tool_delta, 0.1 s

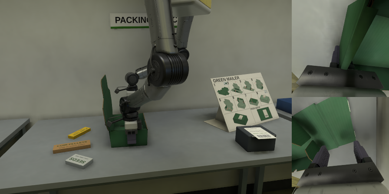R -90 357 1239, 0 100 0, 9 0 100, 70. L -77 416 882, 0 100 0, -9 0 100, 9. Base. Camera 1245, -1 24 97, 100 3 0

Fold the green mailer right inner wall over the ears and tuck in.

R471497541500500514500 L552449505500500522499 B500500500
